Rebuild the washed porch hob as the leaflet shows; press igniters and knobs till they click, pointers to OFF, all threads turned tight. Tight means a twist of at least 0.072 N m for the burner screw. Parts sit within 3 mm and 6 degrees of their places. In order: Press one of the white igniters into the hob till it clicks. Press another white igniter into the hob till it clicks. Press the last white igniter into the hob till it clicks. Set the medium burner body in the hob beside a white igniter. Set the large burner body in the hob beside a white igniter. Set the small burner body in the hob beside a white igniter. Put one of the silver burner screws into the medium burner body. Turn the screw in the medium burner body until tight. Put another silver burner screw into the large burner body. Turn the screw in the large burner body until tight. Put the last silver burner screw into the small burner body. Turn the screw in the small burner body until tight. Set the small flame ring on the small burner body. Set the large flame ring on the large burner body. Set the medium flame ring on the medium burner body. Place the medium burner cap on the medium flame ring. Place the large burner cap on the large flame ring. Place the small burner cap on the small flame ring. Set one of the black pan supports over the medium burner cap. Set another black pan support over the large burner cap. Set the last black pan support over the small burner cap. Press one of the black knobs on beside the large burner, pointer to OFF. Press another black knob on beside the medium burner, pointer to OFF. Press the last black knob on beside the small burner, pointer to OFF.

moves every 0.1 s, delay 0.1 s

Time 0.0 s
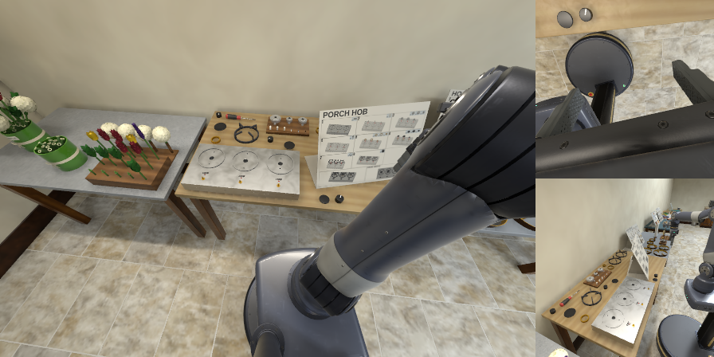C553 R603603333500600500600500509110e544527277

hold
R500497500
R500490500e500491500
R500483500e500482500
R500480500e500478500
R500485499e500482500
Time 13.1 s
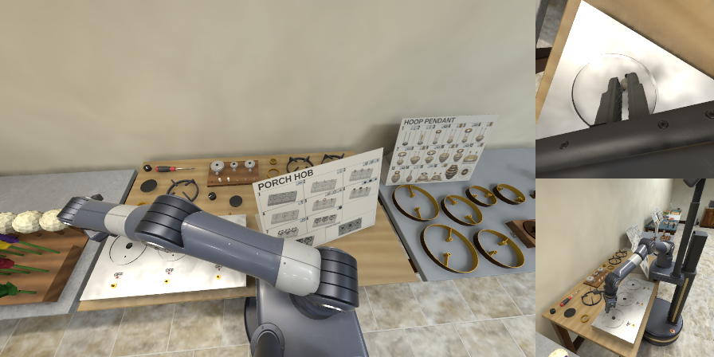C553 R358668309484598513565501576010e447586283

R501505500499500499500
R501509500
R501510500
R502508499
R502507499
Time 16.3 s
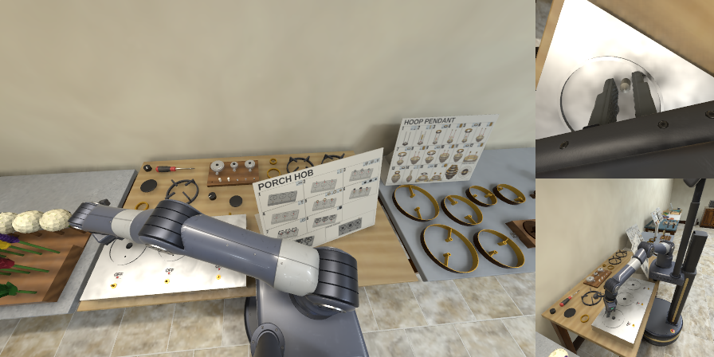C553 R358677309485598512565500576020e445592284

R501495500
R501485500
R503474502
R506467505499502500500
R516467514498505500507
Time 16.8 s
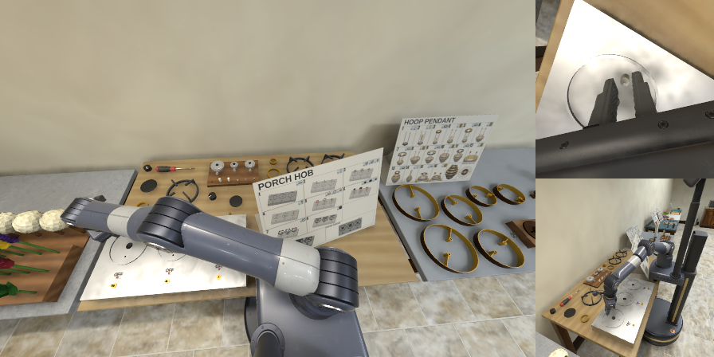C553 R359667310485598512565501576020e447586284

R529475527497508500500
R538483538497510499500
R543490542497511499500
R545495544497512499500
R545498543497513498500
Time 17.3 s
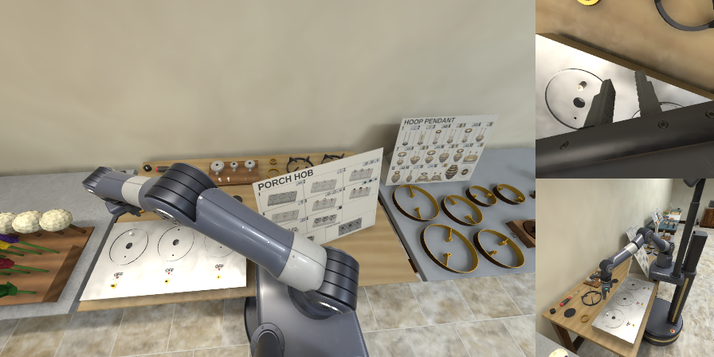C553 R378659330488599509578504562027e458570294

R546500543497513498500
R546501543496514498500
R545501543497514498500
R544503543497514498500
R544504543497513498500
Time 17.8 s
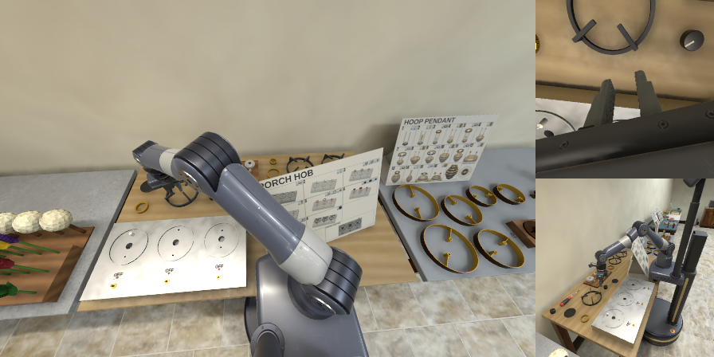C553 R402660353493600505592504540027e469565307

R545506543497513498500
R545508542498513498500
R544511542498513497500
R540517538498511497500
R535527533499510498500
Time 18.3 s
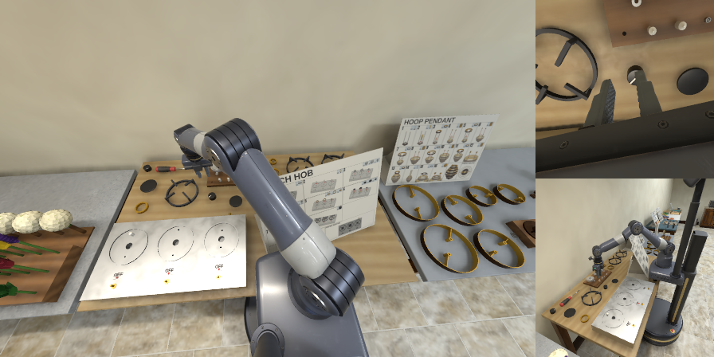C553 R425666376498600501599502517027e478569321

R525529523500508499500
R513525511500505499500
R505515503
R502507499500501500500
hold
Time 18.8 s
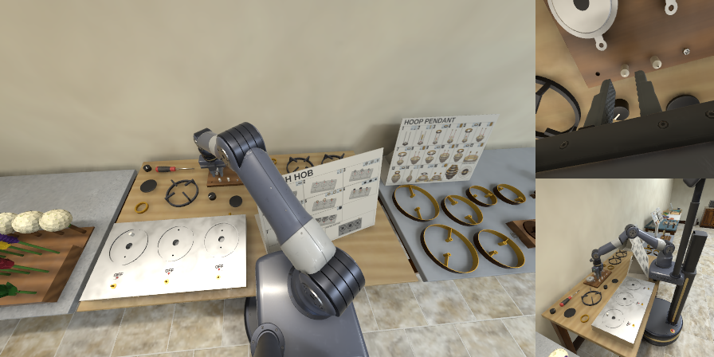C553 R432677383500600500600500508027e479576327

hold
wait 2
R501505499
R501512499
R500517500
R500517500
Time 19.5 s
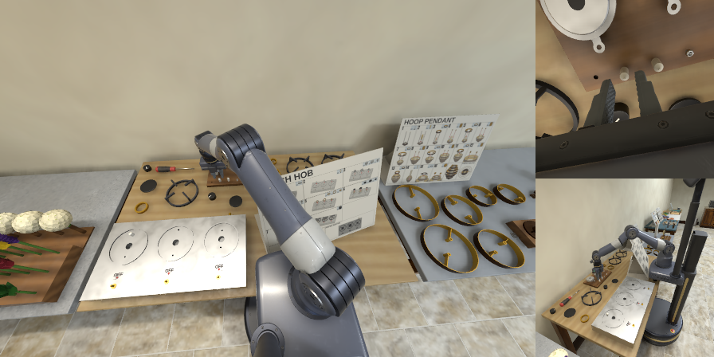C553 R432682383500600500600500508027e478579328

R501515499
R501511499
R501505499
hold
R501499499
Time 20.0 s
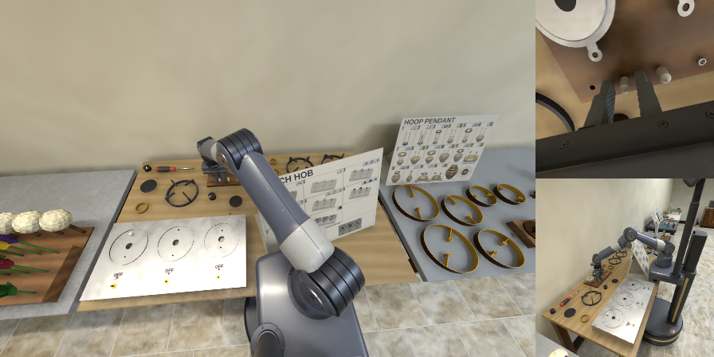C553 R432687383500600500600500508027e477582329

R501499499500500500473
hold
hold
hold
hold
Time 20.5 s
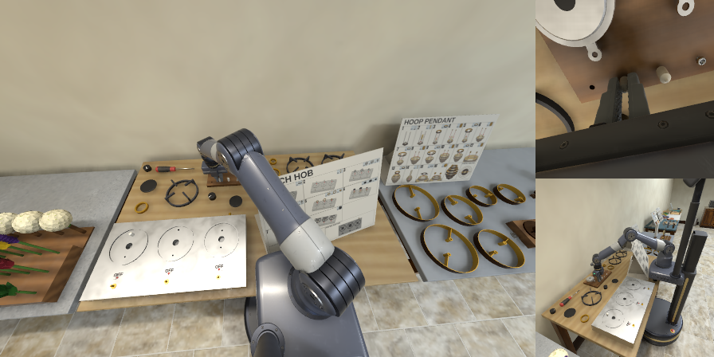C553 R432687383500600500600500508010e477582329

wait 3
R501489500
R500477499
R499462496
R497453490
R491454476
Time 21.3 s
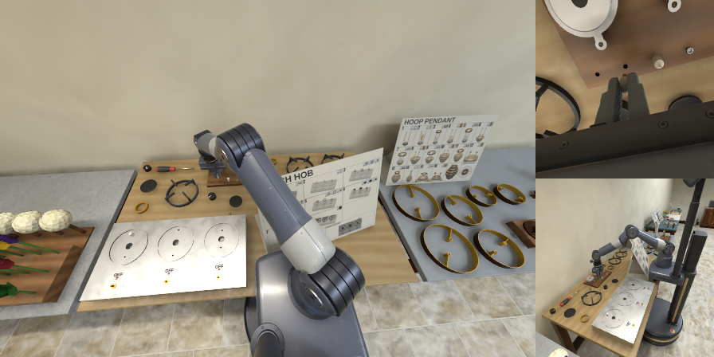C553 R431673381499600500600501508010e479573325

R484465461
R479476450
R478485444
R477491443
R476492441
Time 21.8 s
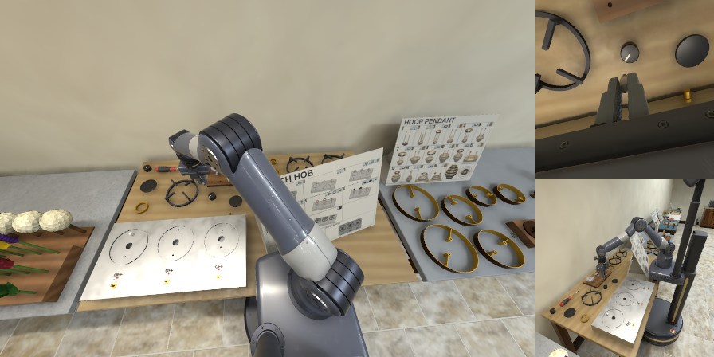C553 R420661355500600500600500508010e476559309

R476494442
R476497442
R477500443
R477503443
R481511453
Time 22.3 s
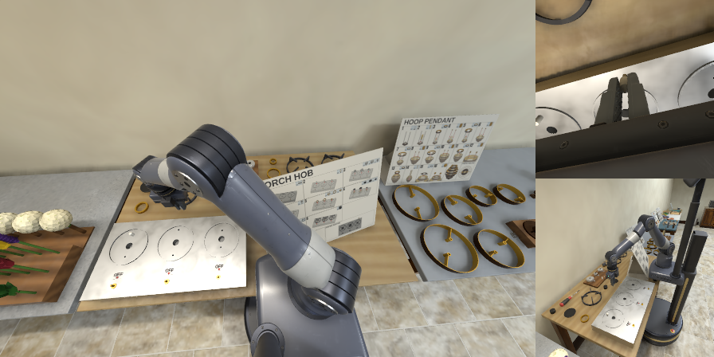C553 R407660324500600500600500508010e470555294

R486520464
R493523480
R498520493
R501512499
hold
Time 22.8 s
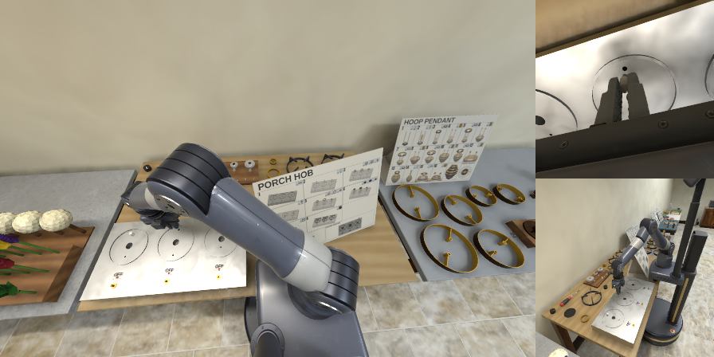C553 R403671314500600500600500508010e464559290

hold
hold
R501503501
R501508501
R501509500
R501508500
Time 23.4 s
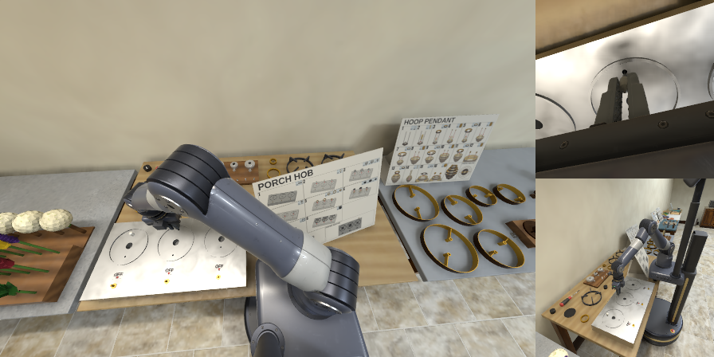C553 R403673314500600500600500508010e463561291

R501508500
R501509500
R501510500
R501509499
R501508499
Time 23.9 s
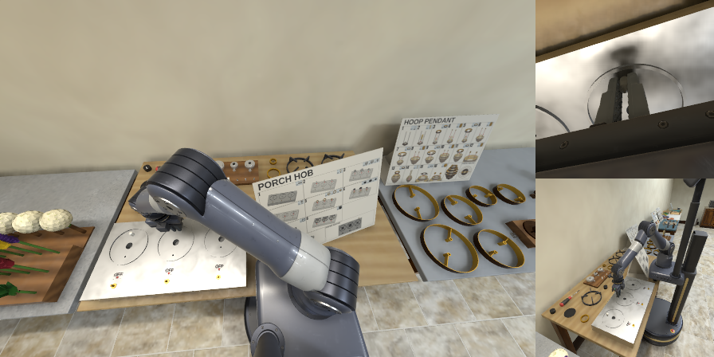C553 R403678314500600500600501508010e462563292

R501511499
R501515499
R501518499
hold
hold
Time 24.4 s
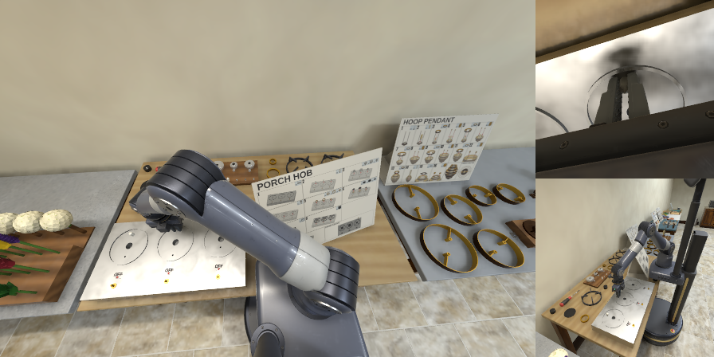C553 R402679315499600500600501508011e460564292

hold
R501510499
R501506499
R501501499
R501497499
R501496499
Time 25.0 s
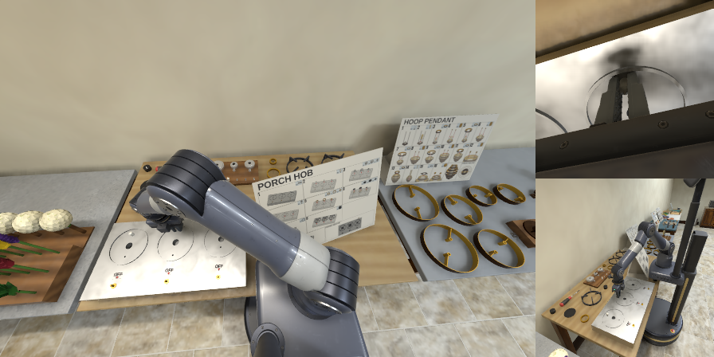C553 R403678314500600500600500508010e461563291

hold
hold
R501496499500500500510
hold
hold
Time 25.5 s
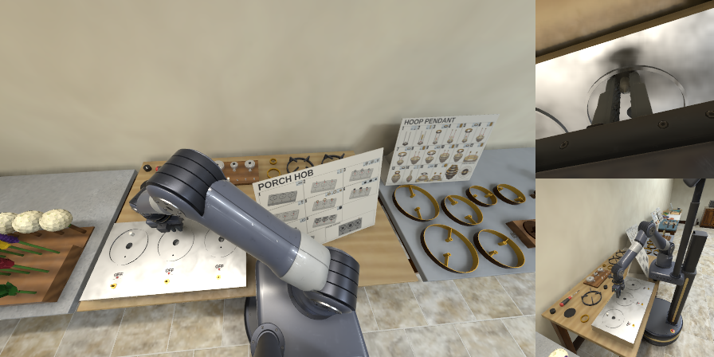C553 R403677314499600500600501508020e462563291

hold
R501495500
R501484500
R502473503
R505467507
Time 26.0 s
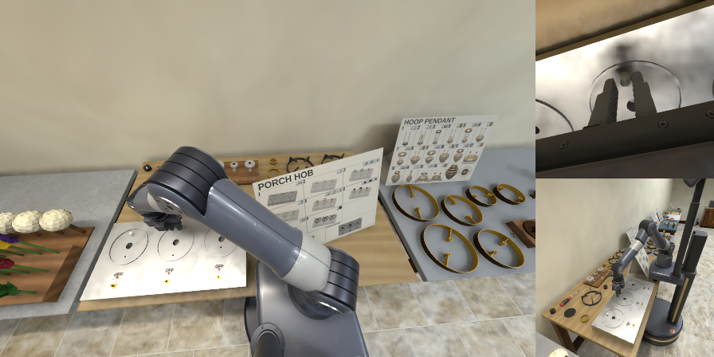C553 R403671315499600500600501508020e464560291

R512469519500500500507
R522476535
R529487548
R532494553
R532499553
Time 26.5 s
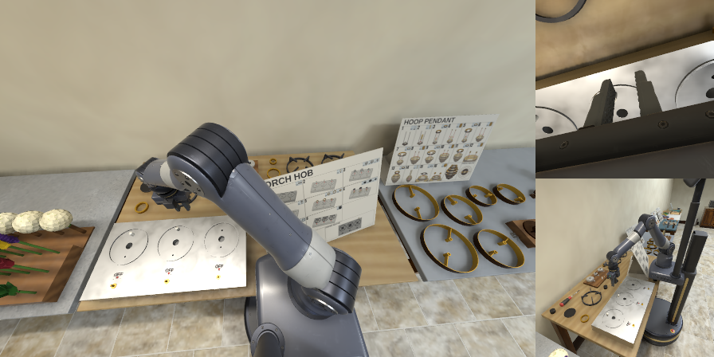C553 R414661334499600500600501508027e474554299

R533501555
R533503554
R532504553
R532507553
R532510553
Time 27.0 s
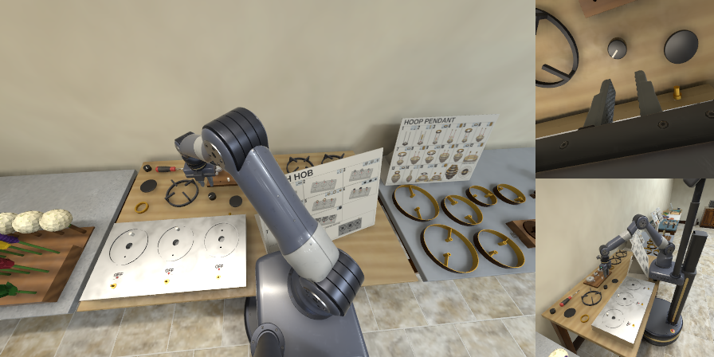C553 R431663364499600500600501508027e481558314

R531517550
R527525542
R519529530
R509525514
R504517504
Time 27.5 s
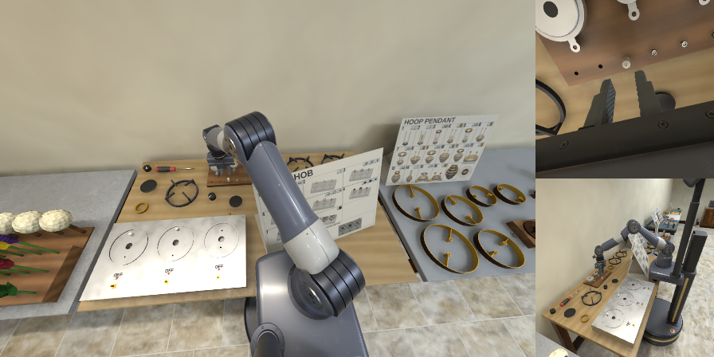C553 R443676384500600500600500508027e484570327

R502507500
hold
hold
R500506498
R500512498
R501516498
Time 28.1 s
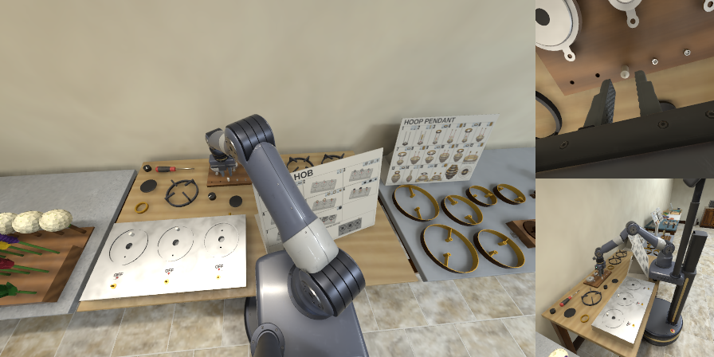C553 R443679384500600500600500508027e484573329

R501516499
R501515499
R501512499
R501506499
hold
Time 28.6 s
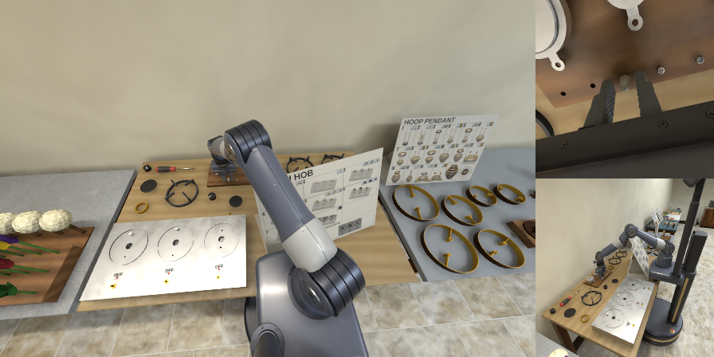C553 R443687384500600500600500508027e482577330

hold
R501499499500500500473
hold
hold
hold
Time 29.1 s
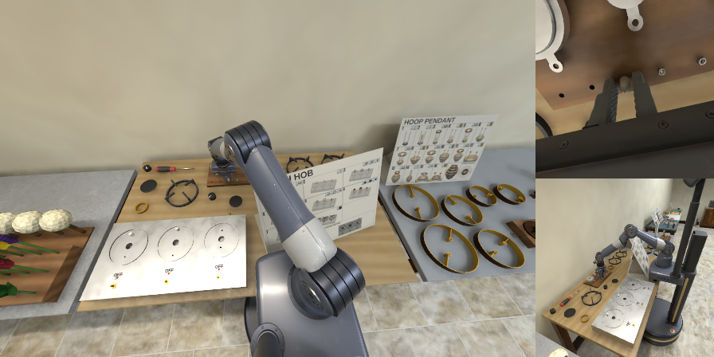C553 R443688384500600500600500508012e482577330

hold
hold
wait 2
R501489500
R501478499
R501464496
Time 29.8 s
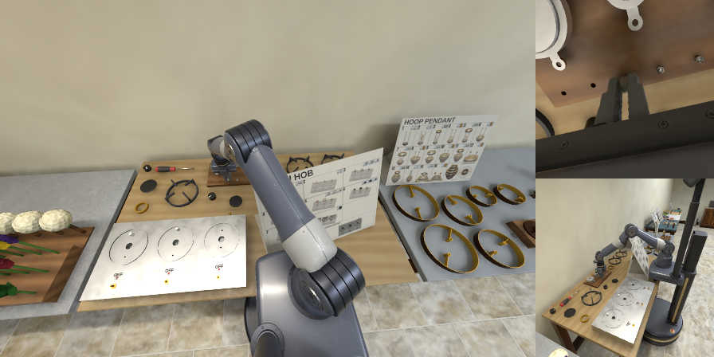C553 R443683384500600500600500508010e483574329

R501455491
R502457477
R503465461
R504476449
R504485443
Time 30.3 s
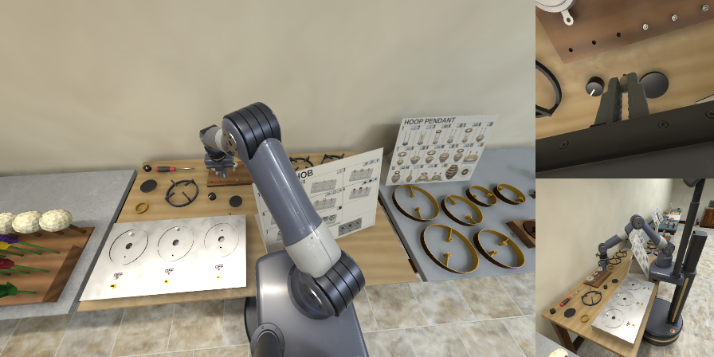C553 R444664369500600501600500508010e487555316

R504490440
R504492440
R504495440
R504497440
R505499439
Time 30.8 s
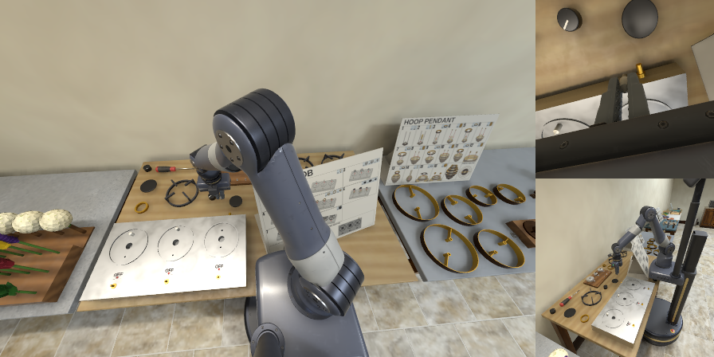C553 R446661336500600501600500508010e490542298

R505503442
R504511452
R503519465
R502521481
R501519493
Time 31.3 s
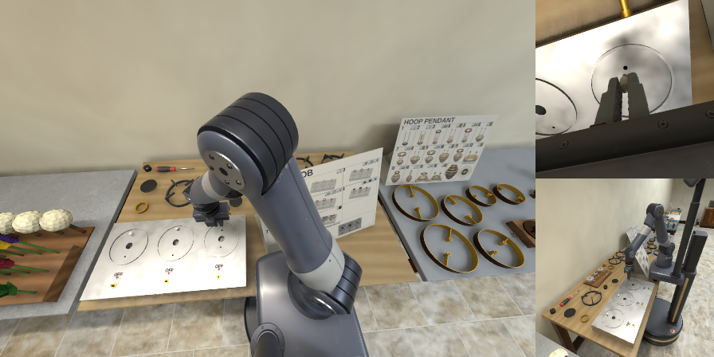C553 R447668314500600500600500508010e488540289

R501511499
hold
hold
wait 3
R500500501
hold
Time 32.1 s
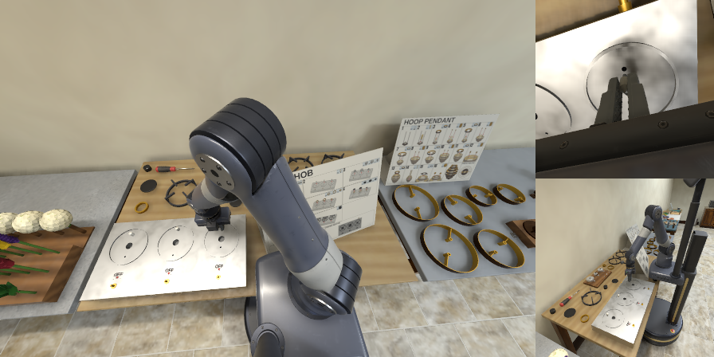C553 R447671313500600500600500508010e486541291

hold
hold
R501504500
R501509501
R501510501500500501500
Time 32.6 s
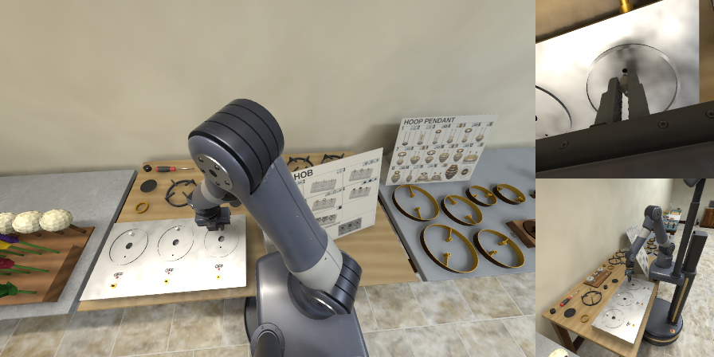C553 R447673314500600500600500508010e484542292

R502508500
R502508499
R501510500
R501509500
R501507500
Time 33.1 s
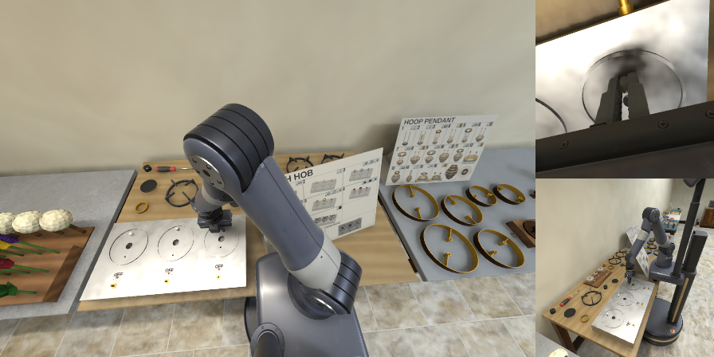C553 R447678314499600500600501508010e482545294

R501507499
R501510499
R501512499
R501515499
hold
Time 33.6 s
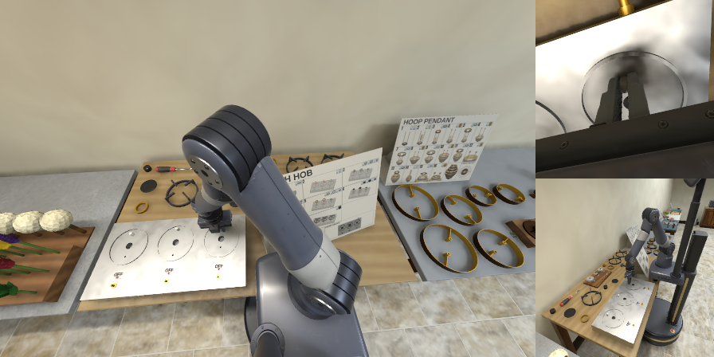C553 R447679314499600500600501508011e480546294

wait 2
R501508499
R501505499
R501501499
R501498499
R501497499
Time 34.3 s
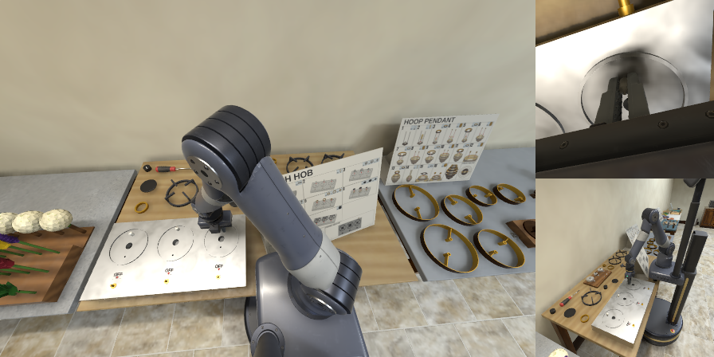C553 R447679314499600500600501508010e481545294

hold
hold
R501497499500500500510
hold
hold
hold
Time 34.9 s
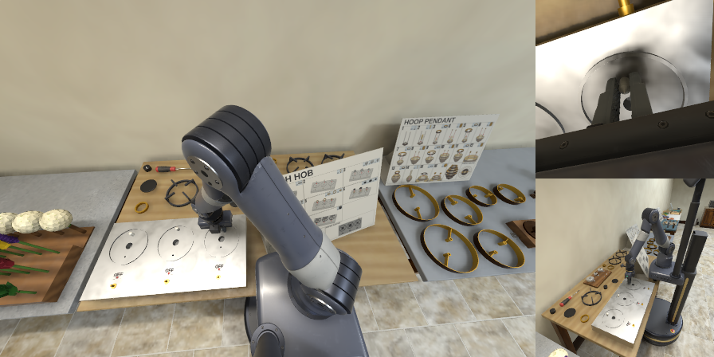C553 R447678314499600500600501508020e481545293

R500494500
R500484500
R502474503
R504467509501498500500
R506467523501496501540
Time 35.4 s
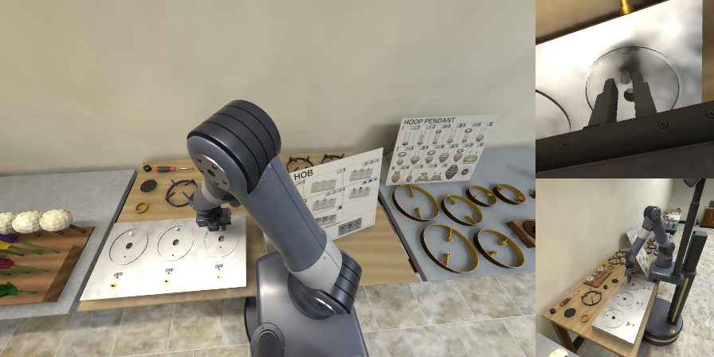C553 R447670315499600500600501508020e488540290

R510474542502494502540
R514485555503492501540
R516492561503491501536
R516497563503491502500
R516499563504490502500
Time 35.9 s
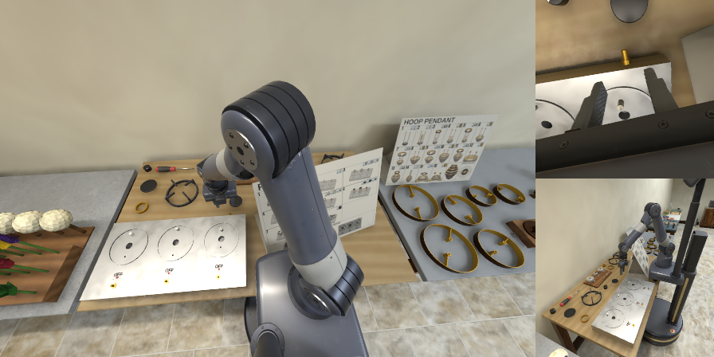C553 R453660341496600504597503522057e496540300

R516501562505490501500
R516503562505490501500
R516504563504490501500
R516505564505490501500
R516507562505490501500
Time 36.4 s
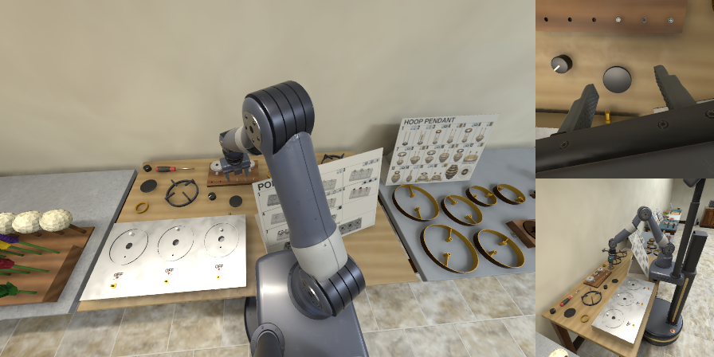C553 R461661375492599510591503540070e500549317

R515510560505491501500
R514517558504492501500
R512526548504493501500
R509529534504494501500
R505525517503496500500
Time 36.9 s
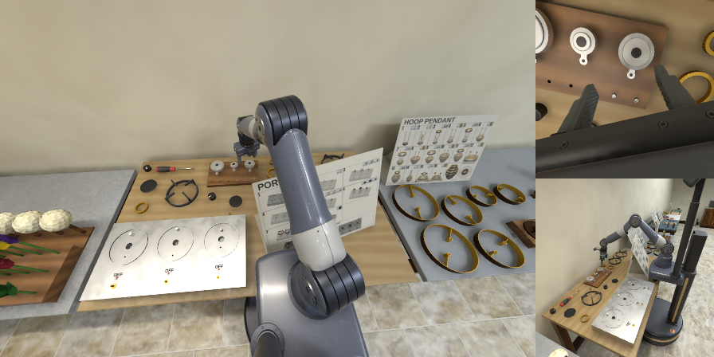C553 R469671405489598516584501554070e502566334

R502517505
R500507501501499500500
R500501500
hold
hold
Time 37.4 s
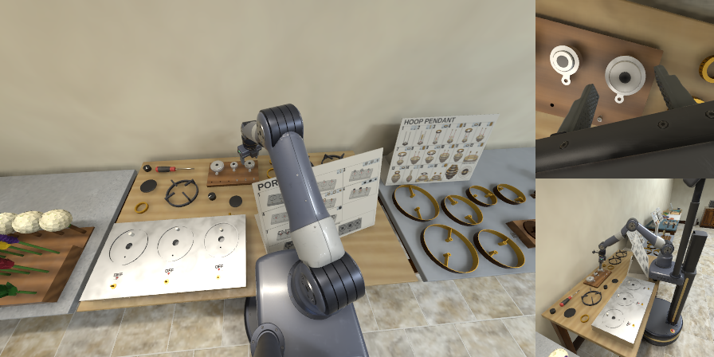C553 R469677409488598517582500557070e502569336

hold
hold
R501499498
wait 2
R501499499
hold
R501500499
R501505499
R500511500
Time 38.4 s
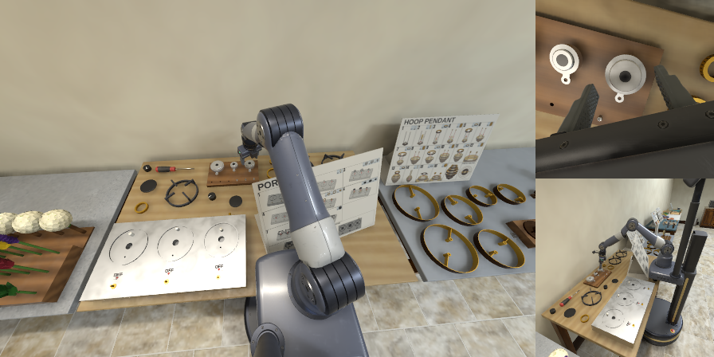C553 R469677408488598517582500557070e501569336

R500514500500501501500
R499514500
R500513500500500500500
R500511500
R501506500
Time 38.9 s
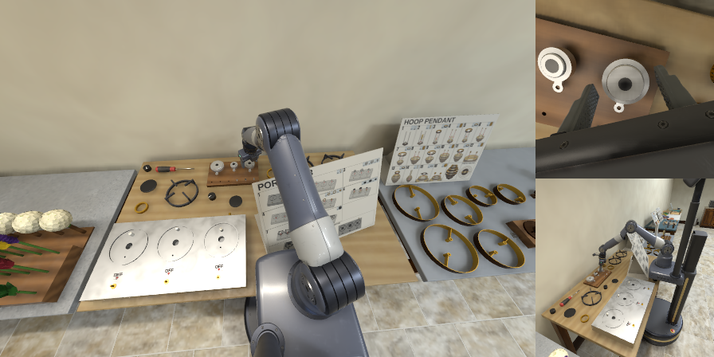C553 R469685409488598517582500557070e500575339

hold
hold
R501499499500500500460
R500499499500500500460
R500499499500500500460
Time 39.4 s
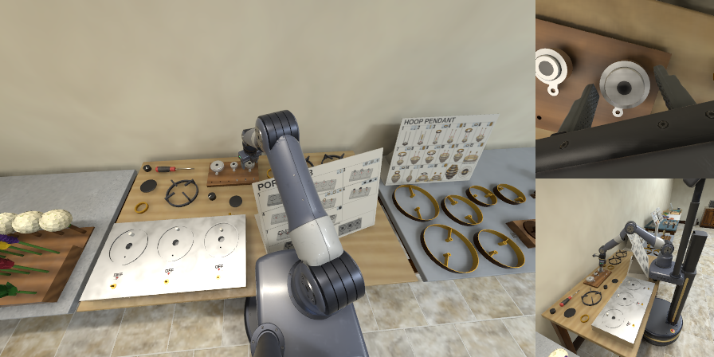C553 R469686409488598517582500557061e500575339

R501499499500500500460
R501499499500500500490
R501499499500500500490
R501499500500500500490
hold
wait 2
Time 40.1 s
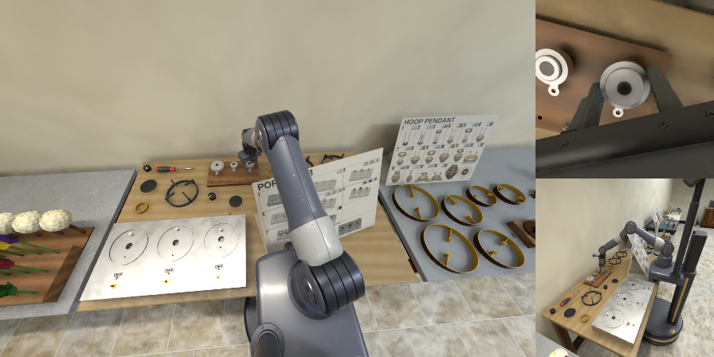C553 R469686409488598517582500557054e500575339

R501499499
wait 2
R501489499
R501477499
R499463498
R495456493
R483457482
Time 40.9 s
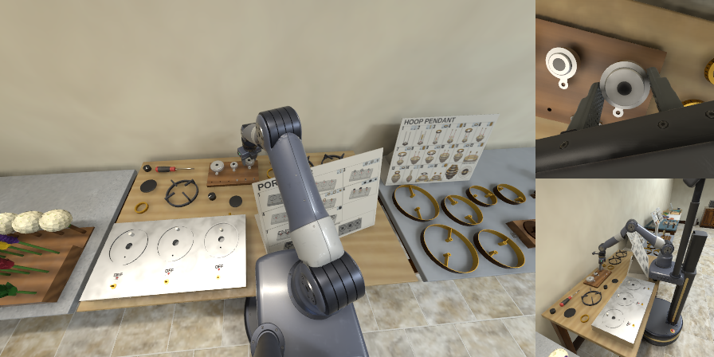C553 R468675408488598517582500557054e501567334

R472464471
R463473462
R460481459
R457486456
R457489455
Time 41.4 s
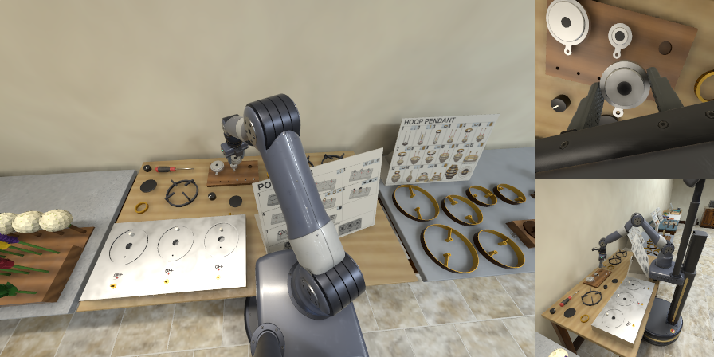C553 R450660391488598517582500557054e493555320

R458492456
R457493456
R457494455
R458494456
R457495456
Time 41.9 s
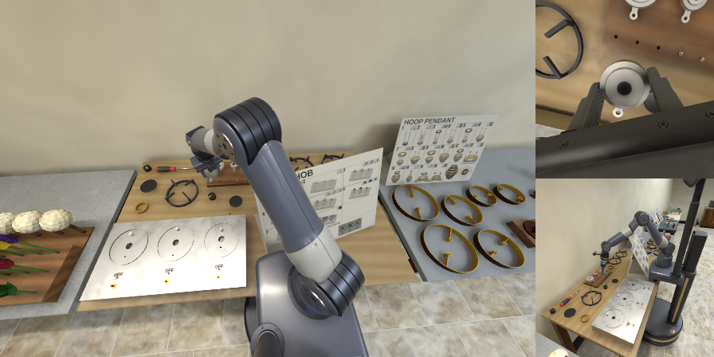C553 R427656367488598517582500557054e483552307

R456496456
R458498456
R458498456
R457499455
R457500457
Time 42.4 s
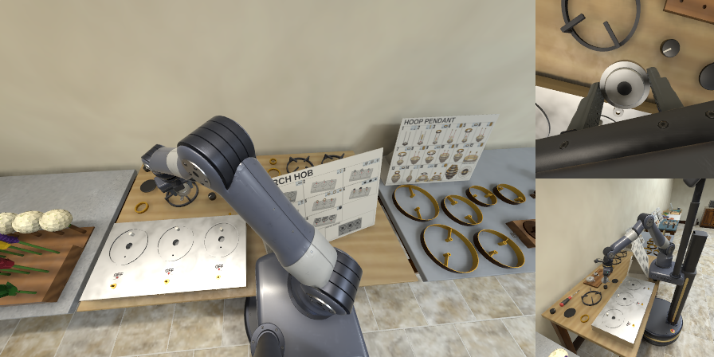C553 R402655342488598517582500557054e471555296

R457501456
R458502456
R457503457
R457504457
R458507457
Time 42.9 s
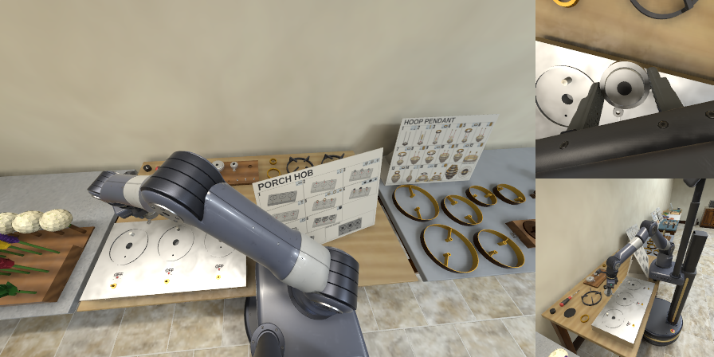C553 R378657319488598517582500557054e458566285

R459511458
R465517464
R472522471
R485523483
R496520494
